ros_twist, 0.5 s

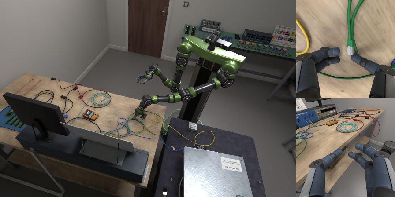R 431 -471 980, 87 -36 -35, -39 -92 0, 22, tips 0 -17 146, 12 31 147, -12 13 147. L 712 -195 863, -5 2 -100, 95 -32 -5, 24, tips 0 21 129, 12 -20 131, -12 -20 131. Base. Camera 1472 408 2107, -58 -41 -70, -64 76 8

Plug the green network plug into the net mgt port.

right_twist: {linear: {x: 0.000, y: 0.000, z: 0.000}, angular: {x: 0.00, y: 0.00, z: 0.00}}
right_gripper: {position: 0.022}
right_thumb: {thumb_x: 0.000, thumb_y: 0.000, thumb_z: 0.000}
right_index: {index_x: 0.000, index_y: 0.000, index_z: 0.000}
right_middle: {middle_x: 0.000, middle_y: 0.000, middle_z: 0.000}
left_twist: {linear: {x: 0.003, y: 0.019, z: 0.000}, angular: {x: -0.02, y: -0.05, z: 0.00}}
left_gripper: {position: 0.024}
left_thumb: {thumb_x: 0.000, thumb_y: 0.000, thumb_z: 0.000}
left_index: {index_x: 0.000, index_y: 0.000, index_z: 0.000}
left_middle: {middle_x: 0.000, middle_y: 0.000, middle_z: 0.000}
cmd_vel: {linear: {x: 0.000, y: 0.000}, angular: {z: 0.000}}
